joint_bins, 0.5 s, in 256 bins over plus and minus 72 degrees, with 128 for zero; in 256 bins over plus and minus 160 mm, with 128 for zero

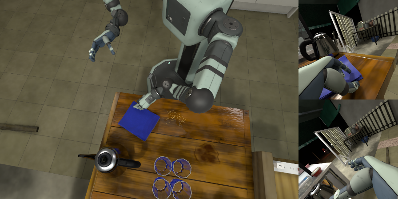R joints 137 13 8 137 -56 59 20, 495 -44 987, 45 89 -10, 87 -46 -14, 81, tips 13 -10 103, 18 89 104, 3 90 105, -11 90 102. L joints 95 31 17 125 -61 68 -60, 466 136 735, 41 -41 -82, -89 -36 -27, 15, tips 14 -20 104, 13 -60 105, 5 -37 63, -8 -34 56. Torso joints 621. Camera 572 418 1548, -20 -30 -93, -81 59 -2

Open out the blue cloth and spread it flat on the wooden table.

128 128 128 128 128 128 128 255 128 128 128 128 128 128 128 128 128 128 128 128 130 131 130 129 136 127 132 63 126 131 128 128 128 128 128 128 128 128 128 128 128
